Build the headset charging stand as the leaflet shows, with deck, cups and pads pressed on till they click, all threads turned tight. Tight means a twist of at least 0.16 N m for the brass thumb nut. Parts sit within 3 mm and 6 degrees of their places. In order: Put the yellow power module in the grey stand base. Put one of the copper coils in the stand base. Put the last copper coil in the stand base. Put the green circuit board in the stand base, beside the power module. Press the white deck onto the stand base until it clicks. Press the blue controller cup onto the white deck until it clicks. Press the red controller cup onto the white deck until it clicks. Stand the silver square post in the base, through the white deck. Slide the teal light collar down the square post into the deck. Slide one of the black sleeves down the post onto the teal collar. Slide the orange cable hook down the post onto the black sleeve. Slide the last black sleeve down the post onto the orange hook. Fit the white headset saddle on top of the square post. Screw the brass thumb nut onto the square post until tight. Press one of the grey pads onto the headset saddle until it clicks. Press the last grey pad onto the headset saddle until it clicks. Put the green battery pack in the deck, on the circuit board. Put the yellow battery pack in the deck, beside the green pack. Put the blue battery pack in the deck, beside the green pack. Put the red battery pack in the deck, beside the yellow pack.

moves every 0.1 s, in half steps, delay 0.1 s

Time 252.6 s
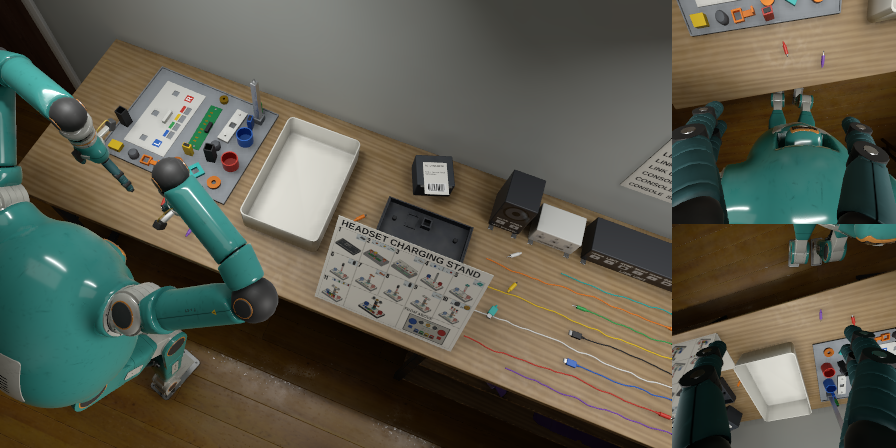C565 R433789384499600500417500556126t500425646i512574647m488574647e475756329 L373791420500600501583500444126t500575645i512426647m488426647e316748464

hold
R499492498e509508513 L499492498e515512512
R497476499502500499500e518514534 L498476497e536524524
R497462499e520510544 L499462498502500499500e546522525
R500456500e517504547 L500458500e543512517
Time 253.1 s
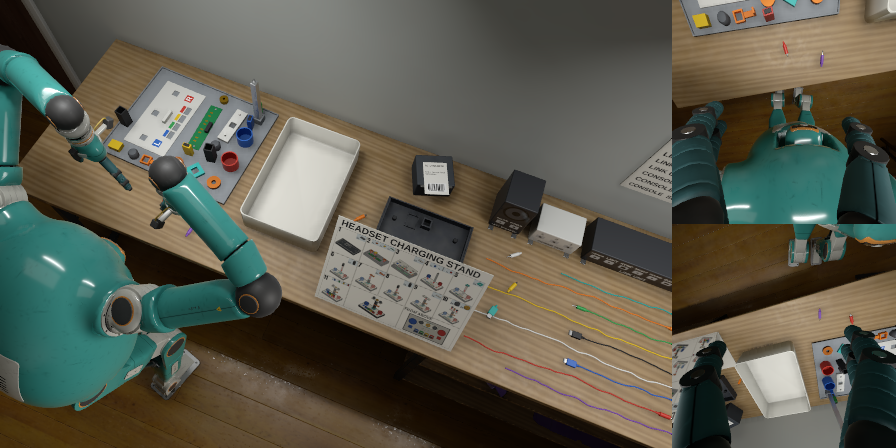C565 R432784384500600501417500556126t500425646i512574647m488574647e478757335 L373785420501600501583500444126t500575645i512426647m488426647e322752467

R500462500e511496534 L500462500e537508512
R501480502498500501500e506492516 L503478501498500501500e533516509
R502498503e503498505 L504498502497500502500e527526508
R501504502498500501500 Le515518504
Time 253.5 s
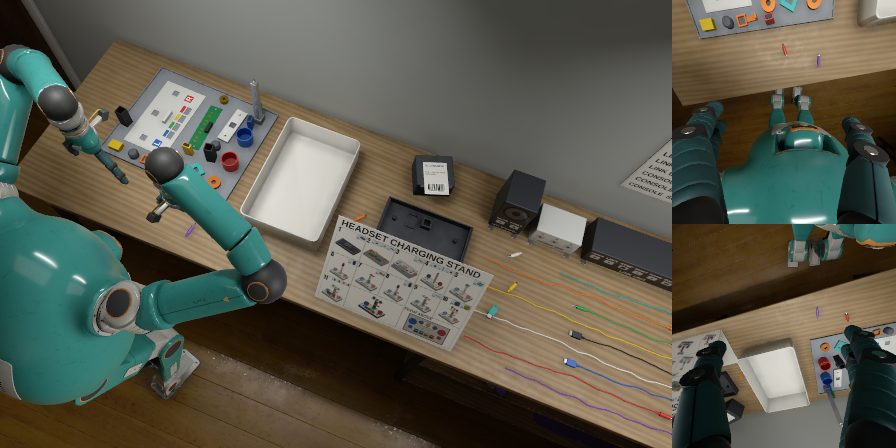C565 R433779384500600500418500557126t500425646i512574647m488574647e480756339 L373780420500600501583500444126t500575645i512426647m488426647e328755470

hold
hold
hold
E495499
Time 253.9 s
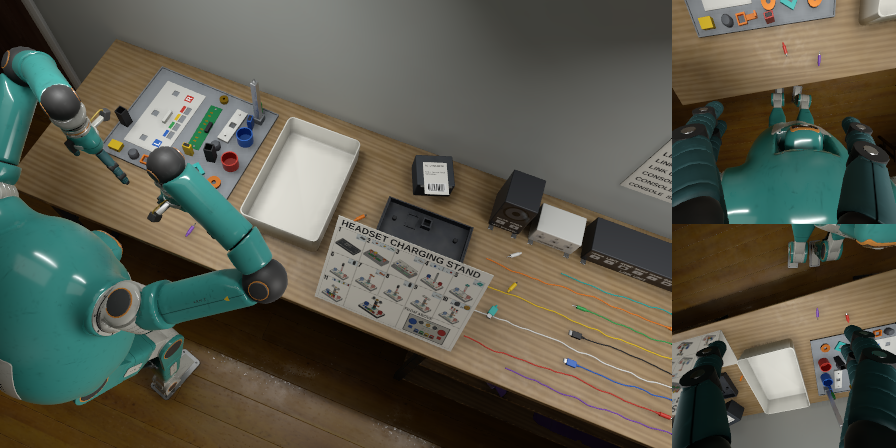C565 R432779384500600500418500557126t500425646i512574647m488574647e480757340 L373781420500600500583500444126t500575645i512426647m488426647e329756470

E475494
E443485
E409477
E384470
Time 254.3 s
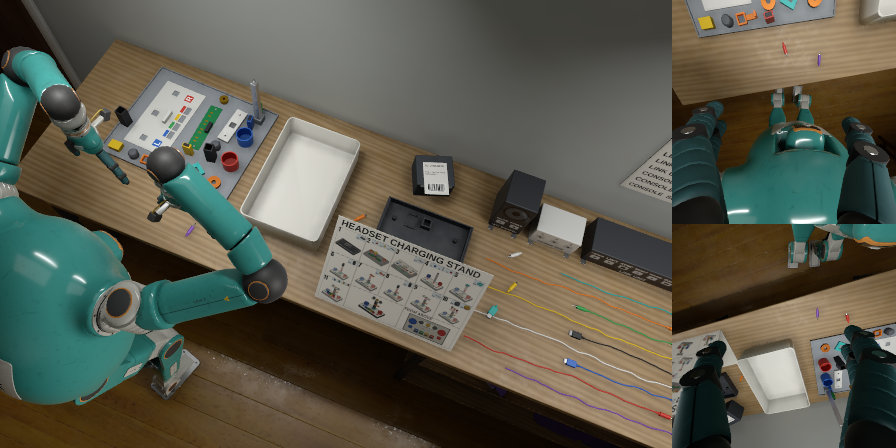C565 R432779384500600500418500557126t500425646i512574647m488574647e480757340 L373781420500600500583500444126t500575645i512426647m488426647e329755470

E374468
E380469
E404475
E439484
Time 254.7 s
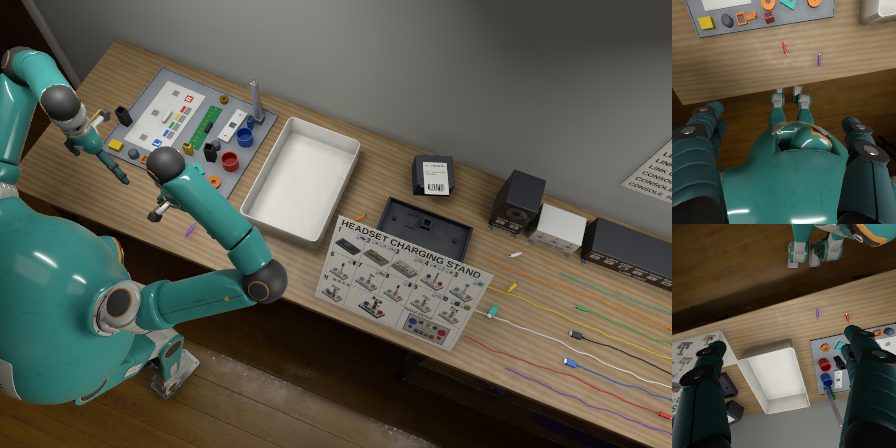C565 R433779384500600500418500557126t500425646i512574647m488574647e480757340 L373781420500600500583500444126t500575645i512426647m488426647e329755470

hold
hold
hold
hold
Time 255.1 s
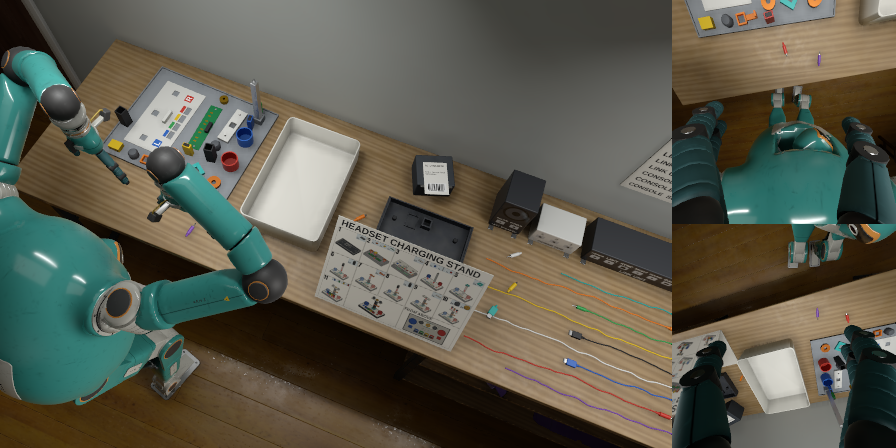C565 R432779384500600500418500557126t500425646i512574647m488574647e480757340 L373781420500600500583500444126t500575645i512426647m488426647e329755470

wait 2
E501500
E515503
E544507
E578512
E608517
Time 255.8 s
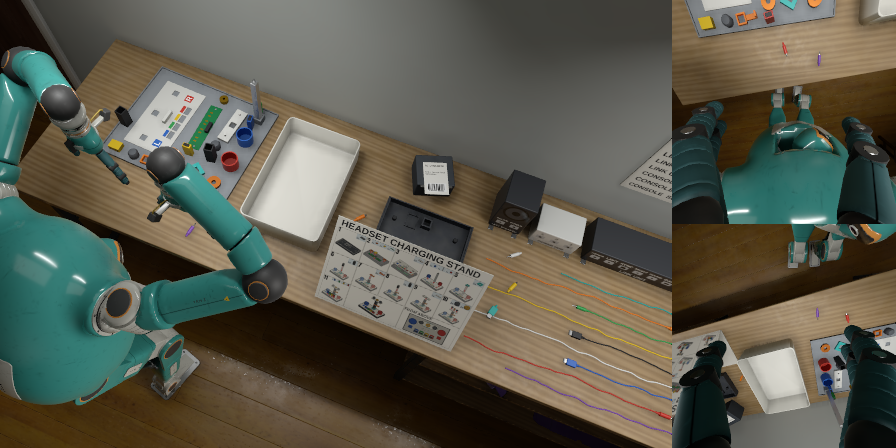C565 R432779384500600500418500557126t500425646i512574647m488574647e480757340 L373781420500600500583500444126t500575645i512426647m488426647e329755470

E625519
E623519
E605516
E572511
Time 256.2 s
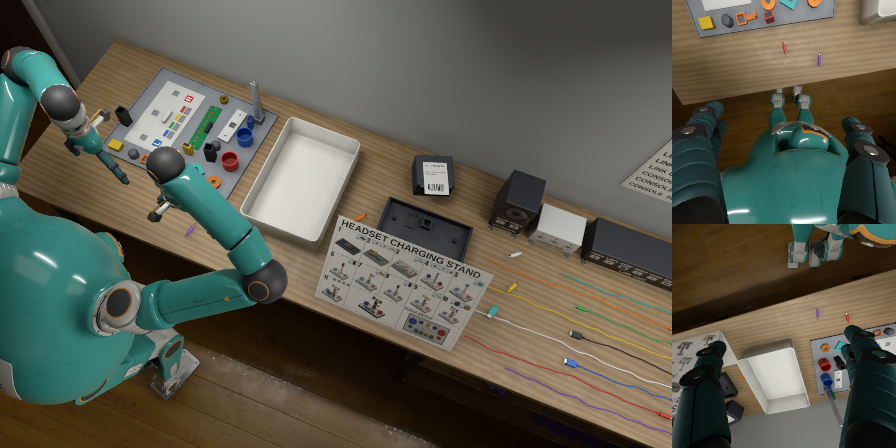C565 R432779384500600500418500557126t500425646i512574647m488574647e480757340 L373781420500600500583500444126t500575645i512426647m488426647e329755470

hold
hold
hold
hold
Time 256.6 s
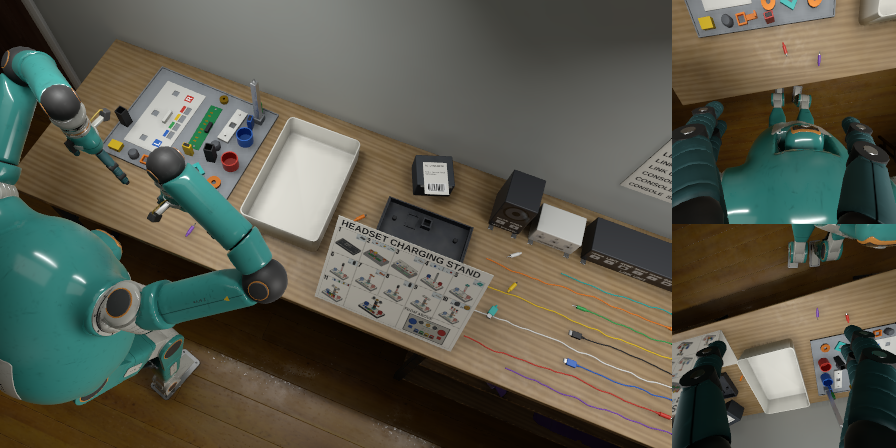C565 R432779384500600500418500557126t500425646i512574647m488574647e480757340 L373781420500600500583500444126t500575645i512426647m488426647e329755470

hold
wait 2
L498500501500498500500
L500502507500488500500
L504506519501472502500
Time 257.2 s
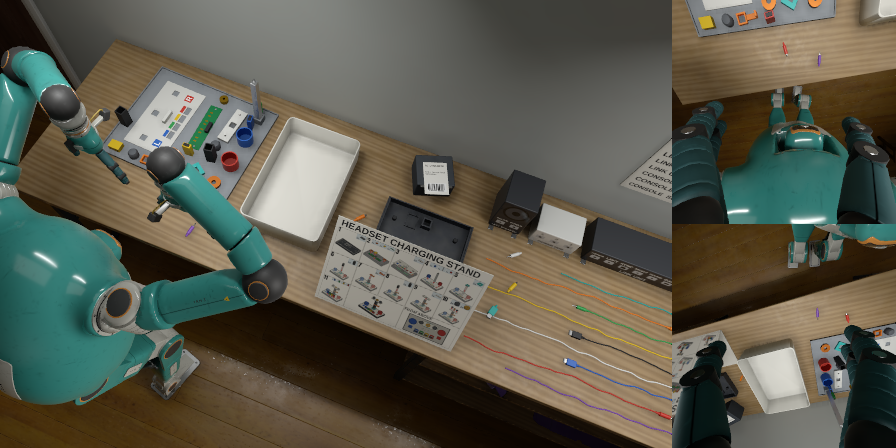C565 R433779384500600500418500557126t500425646i512574647m488574647e480757340 L373781421500600501584500447126t500575645i512426647m488426647e328755470

L504510534504454502500e470488501
L503514547504436502500e452480501
L499518559506420501500e442480501
L494520572506408501500e434480499
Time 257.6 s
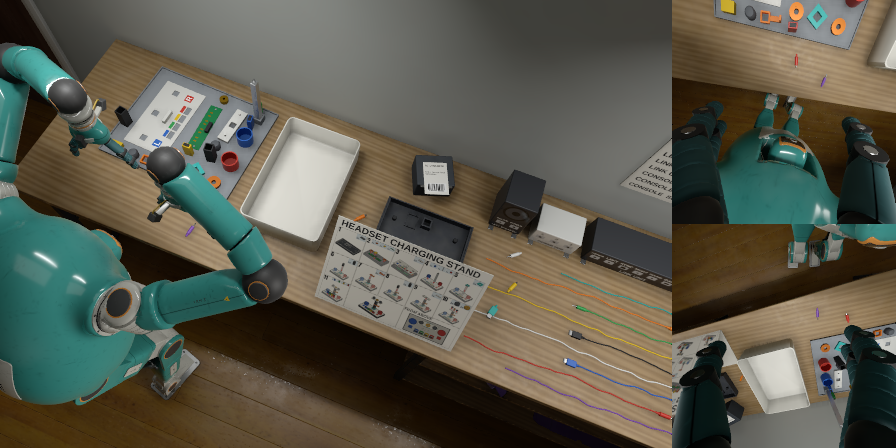C565 R432779384500600500418500557126t500425646i512574647m488574647e480757339 L374784430498600503599502489126t500575645i512426647m488426647e320752470

L487524584504398499500e426484498
L481522588505394497500e422486495
L472526594505392497500e421492494
L464526593502396496500e420494489
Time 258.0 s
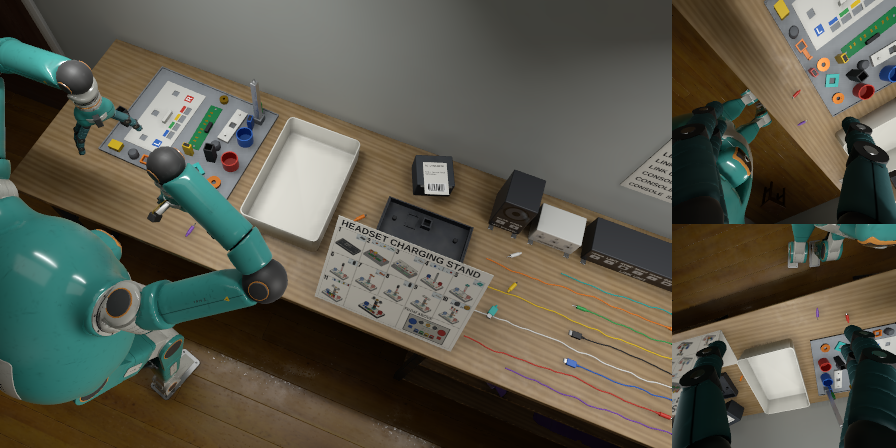C565 R432779384500600500418500557126t500425646i512574647m488574647e480757339 L369789449497600503578500563126t500575645i512426647m488426647e303749469

L458528587499400496500e422500488
L455524577499410496500e433502487
L458522565501424497500e443504488
L465520551501440497500e456506489
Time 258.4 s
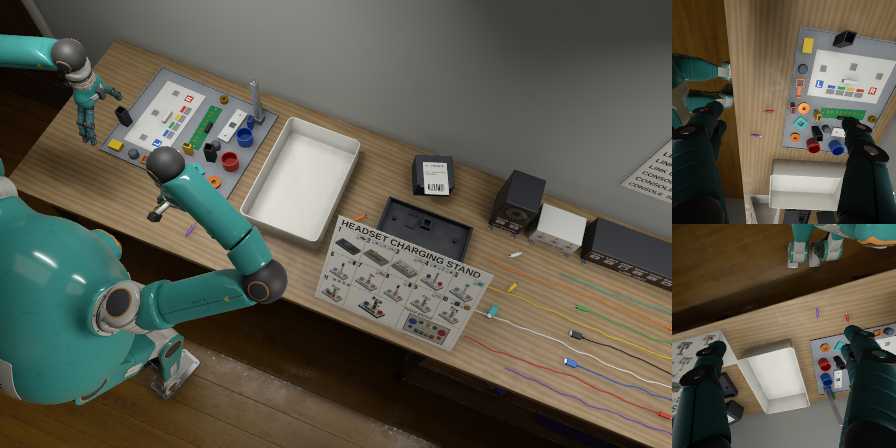C565 R432779384500600500418500557126t500425646i512574647m488574647e480757339 L360794465499600500521500598126t500575645i512426647m488426647e288750467

L473516535499456498500e468506493
L484508518500476500500e482502495
L493504507500492500500
L498502501500498500500
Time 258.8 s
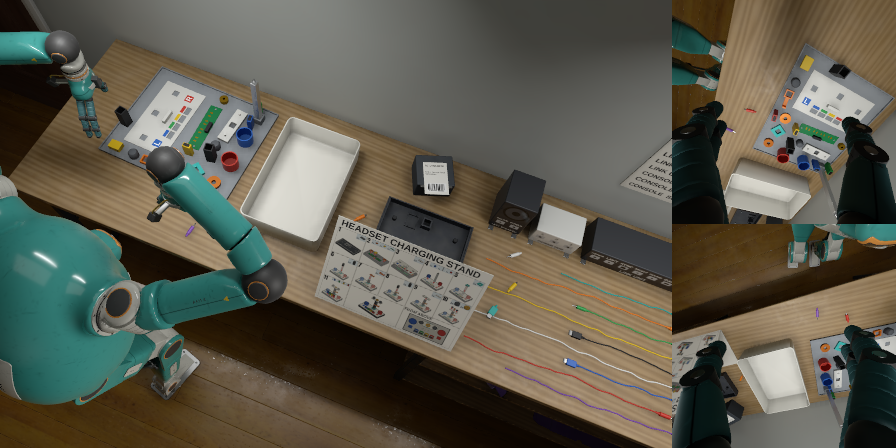C565 R432779384500600500418500557126t500425646i512574647m488574647e480757339 L356797470500600500500500600126t500575645i512426647m488426647e284751466

hold
hold
hold
R499500503501500502500
R499502506504504502500
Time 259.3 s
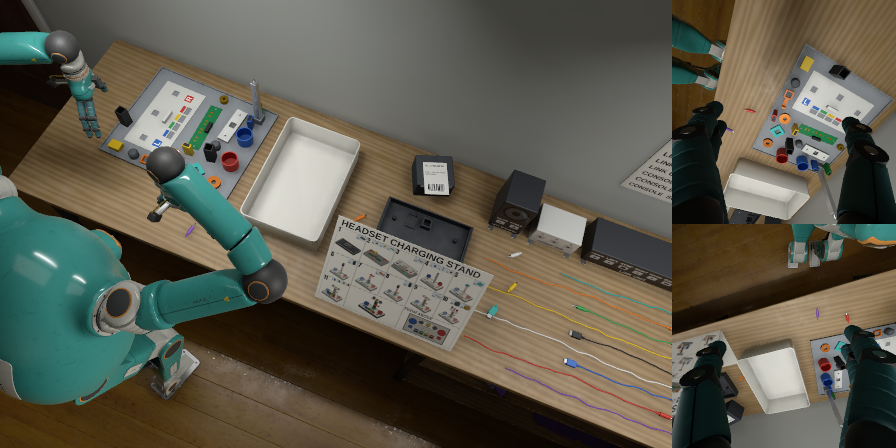C565 R432779384499600500418499557126t500425646i512574647m488574647e480757339 L356797470500600500499500600126t500575645i512426647m488426647e284751466

R498506511505508504500
R496508515508510504500
R496508519510512508500
R497508524513516508500
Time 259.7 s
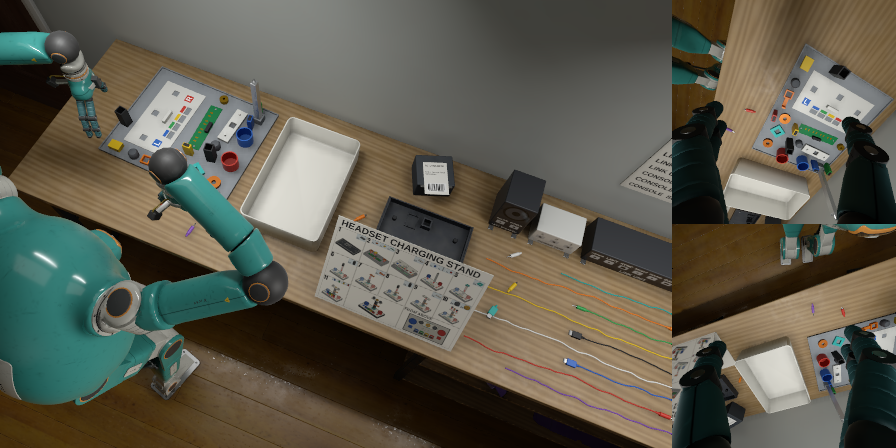C565 R432780387496600506422493562126t500425646i512574647m488574647e480758338 L356797470500600500499500600126t500575645i512426647m488426647e284751466

R498510528514520510500
R495510532518522512500
R497510538519522514500e503506476
R499508542522524514500
